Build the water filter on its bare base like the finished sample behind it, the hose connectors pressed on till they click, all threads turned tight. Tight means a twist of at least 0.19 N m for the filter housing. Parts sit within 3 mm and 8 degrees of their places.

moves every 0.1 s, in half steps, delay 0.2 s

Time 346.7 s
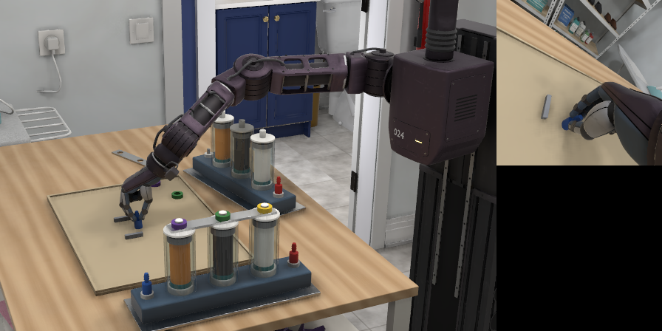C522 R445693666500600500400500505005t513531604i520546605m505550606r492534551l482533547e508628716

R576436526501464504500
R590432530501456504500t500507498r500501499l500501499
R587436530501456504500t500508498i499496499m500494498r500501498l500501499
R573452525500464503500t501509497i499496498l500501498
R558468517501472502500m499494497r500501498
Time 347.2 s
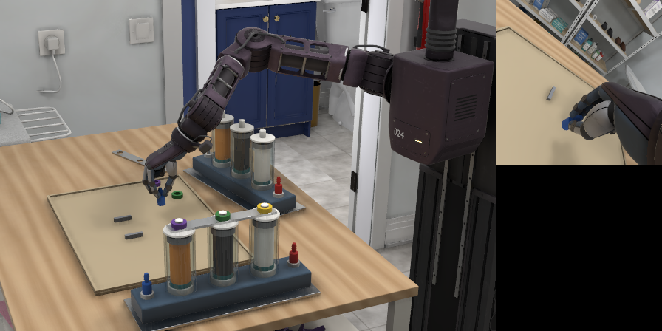C522 R460679671496600500402496479004t513531604i520546605m505550606r492535550l482534545e509616734

R534484509500484500500m499494497
Rt501507498i499496499
R504498499500498500500t500505499i499497499m500495498
Rr500500501
Rl500500501
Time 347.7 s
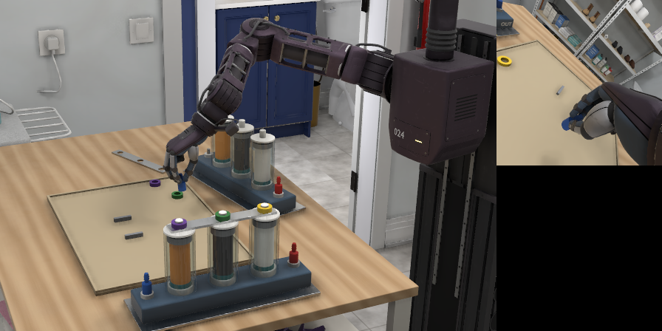C522 R469674674495600499407495463004t513531604i520546605m505549606r492536548l482535544e512613747

Ri500497499 B499498500
B496491500
B491480500
Rt501507498i499497499 B486469500
B482460500
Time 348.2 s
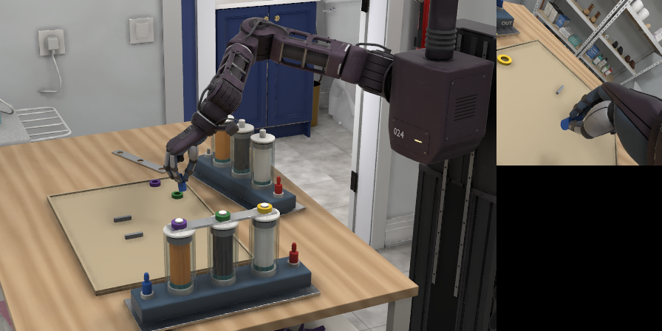C522 R469674676495600500407495463003t512531604i520546605m505548606r492536549l481535544e511613748

B479452500
B477447500
B475443501
B474441501
B474442500
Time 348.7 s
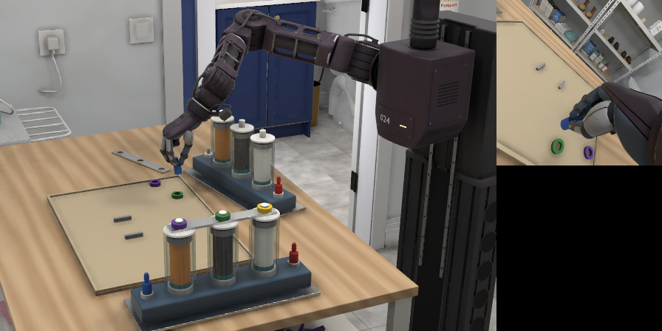C522 R464674702495600499407495463003t513531604i520546605m505548606r492536549l481535544e507613772

B476445500
R503498498 B478449500
B480454500
B483463500
B487472500
